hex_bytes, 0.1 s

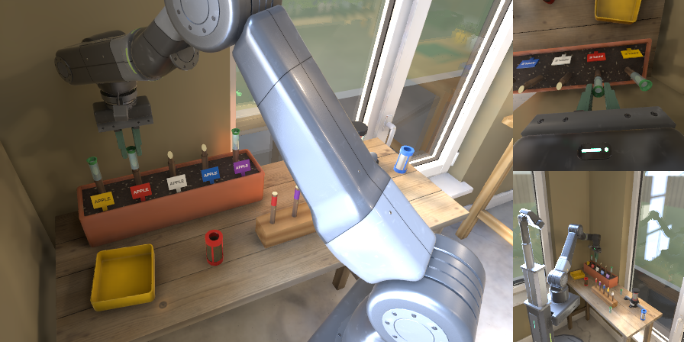R -266 486 652, -1 100 -2, -91 -1 -40, 20. Base. Camera 684, 3 63 77, 100 -4 0

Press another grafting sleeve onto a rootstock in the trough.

7FF7FD830800800800E5B800800800
